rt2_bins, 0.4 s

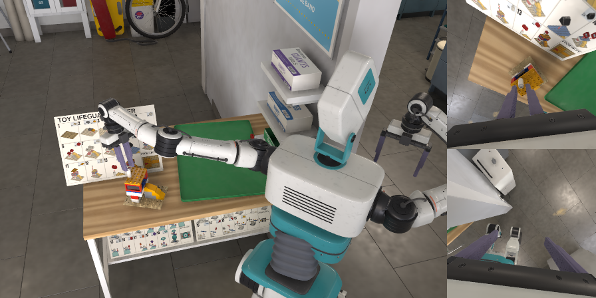R 330 -174 303, 0 0 -100, 0 -100 0, 128. L -109 728 173, -2 -20 -98, 100 -10 0, 24. Base. Camera -912 -221 1246, 65 41 -64, 54 -84 2

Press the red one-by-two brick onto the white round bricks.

0 128 128 128 128 128 128 0 173 127 136 128 128 115 201 128 128 128
